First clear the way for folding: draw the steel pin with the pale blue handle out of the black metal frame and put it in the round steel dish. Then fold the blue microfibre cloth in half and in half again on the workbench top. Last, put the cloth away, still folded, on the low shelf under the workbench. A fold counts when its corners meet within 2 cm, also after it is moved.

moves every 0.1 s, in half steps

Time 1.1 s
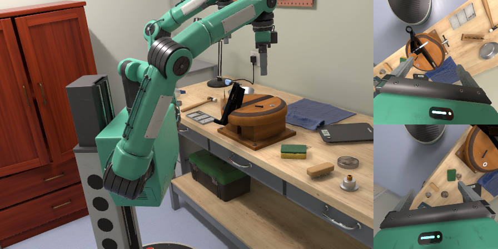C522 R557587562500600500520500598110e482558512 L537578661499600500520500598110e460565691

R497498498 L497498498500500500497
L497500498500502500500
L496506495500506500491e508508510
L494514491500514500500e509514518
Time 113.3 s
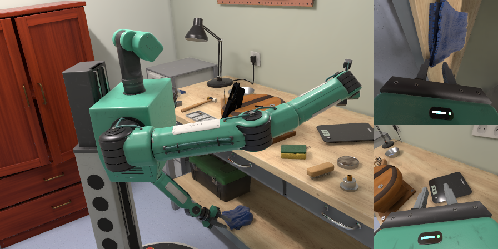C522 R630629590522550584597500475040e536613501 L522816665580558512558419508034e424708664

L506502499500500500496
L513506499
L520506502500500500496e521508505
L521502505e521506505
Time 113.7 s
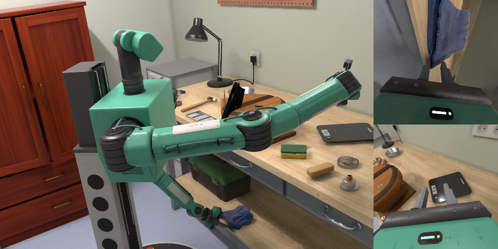C522 R630629590522550584597500475040e536613501 L526817666580558512558419508026e426710665

L521500505500500500496e519506501
L518500502e516506499
L509502501500500500496e510504500
Le504502501
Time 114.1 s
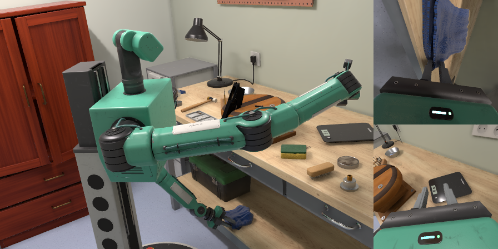C522 R630629590522550584597500475040e536613501 L528818666580559512558419509018e430710665

L497500498500500500496
L497500498
L498500499500500500496
hold
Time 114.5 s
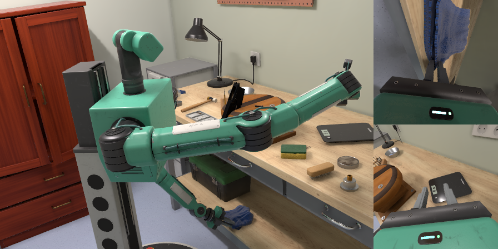C522 R630629590522550584597500475040e536613501 L528818666580559512558419509009e430711665

L500498500500500500497
hold
L498498499500500500497
hold
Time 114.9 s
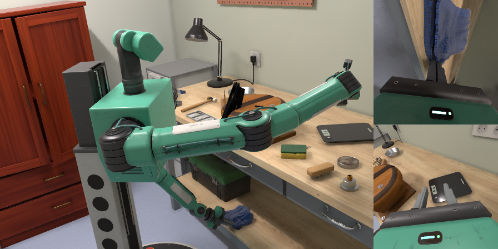C522 R630629590522550584597500475040e536613501 L528818666580559511558419509002e430711665

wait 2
L502492501
L503486502501500498506
L506478502
L507474500
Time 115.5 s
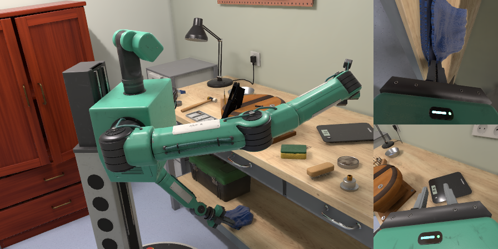C522 R630629591522550584597500475040e536613501 L529816666580558512558419508003e428710664

L506478502
L503482502
L503488499
hold
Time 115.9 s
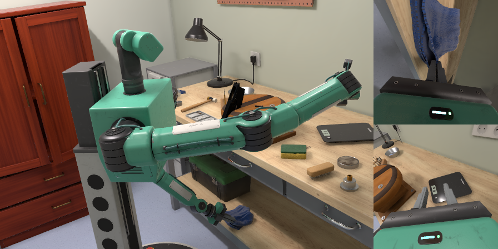C522 R630629590522550584597500475040e536613501 L530812667580559512558419508003e425710662

L500498500
hold
hold
L504500501
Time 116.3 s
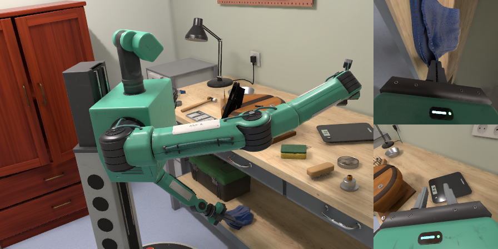C522 R630629590522550584597500475040e536613501 L530812667580558512558419508003e425710663

L509500501
L516502501
L518502502
L517506504
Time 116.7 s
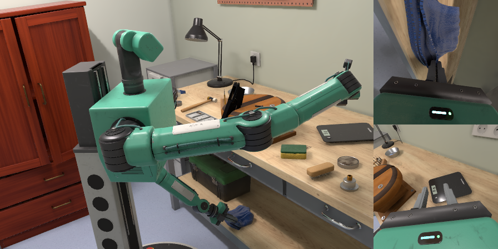C522 R630629590522550584597500475040e536613501 L533813667580558512558419508003e428711662

L514510505
L511510502
L506506502
L503502499
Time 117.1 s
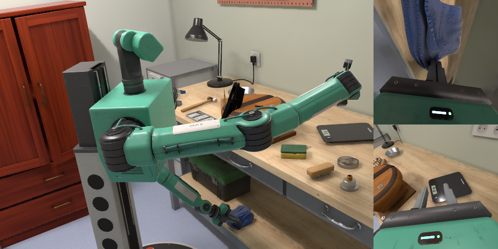C522 R630629591522550584597500475040e536613501 L536815668580558512558419508003e432712664

L500500500
hold
hold
hold
L501496498500500500510
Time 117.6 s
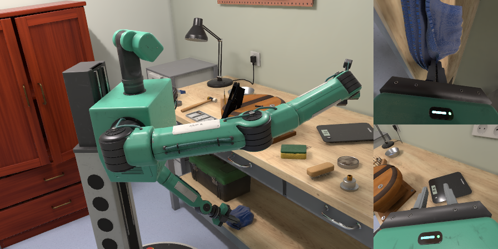C522 R630629590522550584597500475040e536613501 L536815668580558512558419508003e432712664

L503496499
L503496499
L502496501500500500509
L496494499
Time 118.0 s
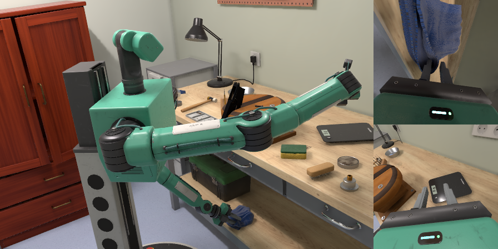C522 R630629590522550584597500475040e536613501 L536815668580559512558419508021e432712663

L487494498500500500509
L472492495
L457492495500500500508
L446490501e464480517
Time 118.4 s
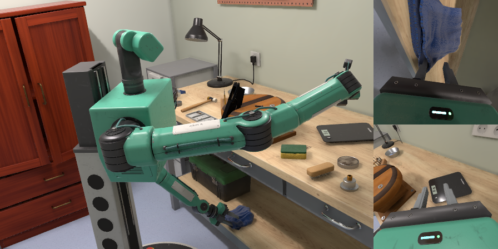C522 R630629591522550584597500475040e536613501 L531814667580559512558419509038e427710663

L440490512500500500507
L443492534501498503500
L446494550500496507506
L449496564498492511500
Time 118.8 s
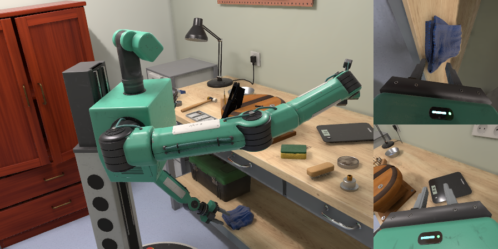C522 R630629590522550584597500475040e536613501 L519812674578561513560421510051e420705668

L450498570498492511503
L461498560499494509500
L473498542498496506500
L485498521
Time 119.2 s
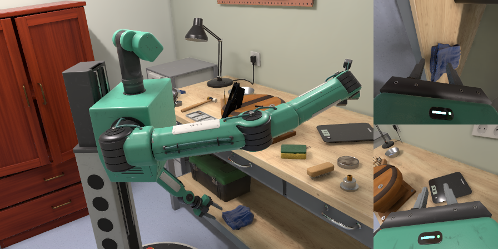C522 R630629591522550584597500475040e536613501 L510812686573567515565425514054e416701674

hold
hold
hold
hold
L502500504502500501497
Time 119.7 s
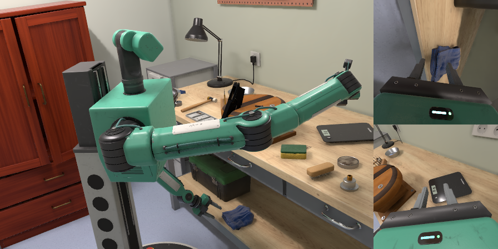C522 R630629590522550584597500475040e536613501 L510813687573567515565426514054e416700674

L505504511501500503496
L510508517499498504496
L515512525498498506500
L517516529497500508496
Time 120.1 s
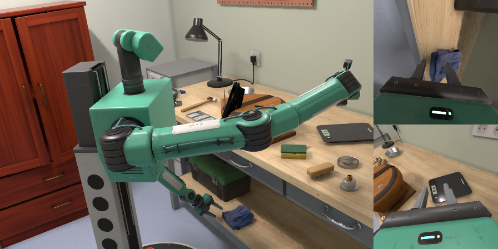C522 R630629590522550584597500475040e536613501 L512815691571569516568428515047e419702675

L518516530499500509500
L518516530500500507496
L513514526498500506500
L511508522499500504496
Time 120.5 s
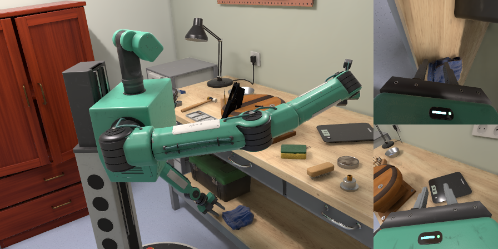C522 R630629590522550584597500475040e536613501 L516818697567573514571432515039e426703679

L508506513499500504500
L504502505501500503496
L501500503500500500500
L499498502501500498496
